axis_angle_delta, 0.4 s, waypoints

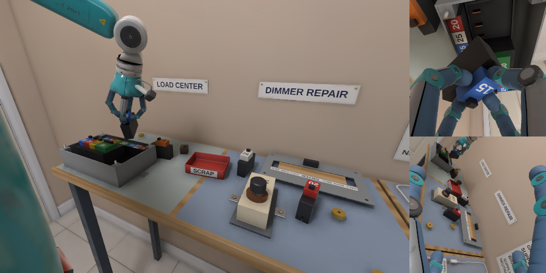R 402 -236 1166, 3 100 -7, 100 -3 4, 126, tips 0 -73 123, 72 0 123, 0 72 123, -72 0 123. L 302 590 1015, -9 35 -93, -55 -80 -24, 33, tips 0 23 122, 17 0 120, 0 -24 122, -17 0 119. Base. Head 48 22. Camera 138 69 1151, 62 69 -37, 74 -67 0

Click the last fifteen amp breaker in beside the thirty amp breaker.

right position: 0.0 0.0 0.0
left position: -3.6 1.3 -1.1; rotation: -0.08 0.45 -0.89 32.9; gripper: 1.8; thumb: 0.0 -2.8 -1.8; index: -3.3 0.0 -2.7; middle: 0.1 3.9 -3.0; ring: 3.0 0.0 -2.1
